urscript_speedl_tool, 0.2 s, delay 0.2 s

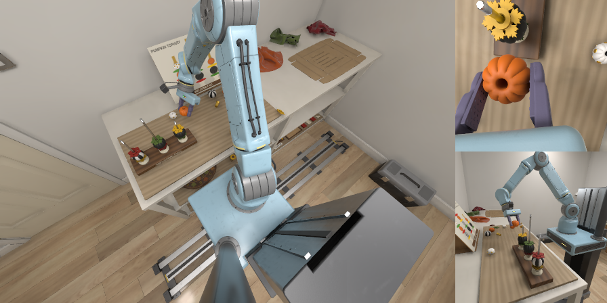R -213 527 496, -34 84 -43, -78 -1 62, 45. Camera 703, 0 89 46, 100 0 0

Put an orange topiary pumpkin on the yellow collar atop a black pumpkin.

speedl(in_tool([0.076, -0.043, -0.012, -0.01, 0.02, 0.05]), a=5)
rq_move(122)
